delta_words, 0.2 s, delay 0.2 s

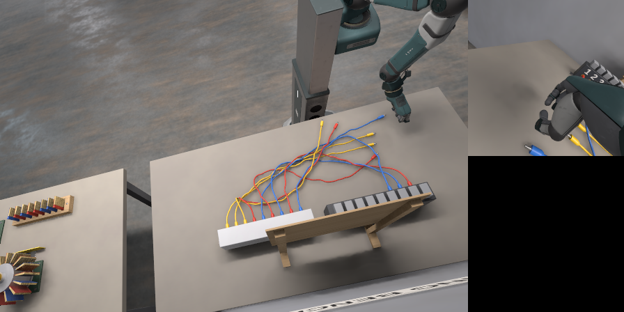R 545 1124 678, 14 99 7, 30 3 -95, 5, tips 18 33 106, 18 62 108, 6 43 74. Base. Camera 2004, -17 89 43, 98 18 0

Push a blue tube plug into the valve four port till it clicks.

R right 7 down 2 away 13 tipnear 2 ccw 5 tipleft 1 open 1t500500500i500500500m500501500 B500500500
